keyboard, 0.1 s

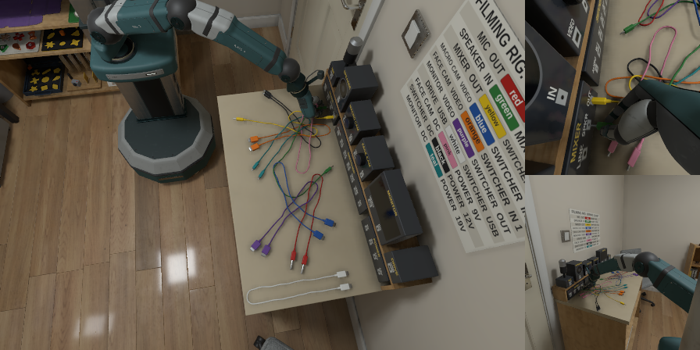R 259 959 671, 67 61 42, -3 59 -81, 0, tips 14 36 124, 16 57 126, 6 45 63. Base. Camera 996, 3 92 38, 100 -4 0

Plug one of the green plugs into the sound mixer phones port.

> d2 w1
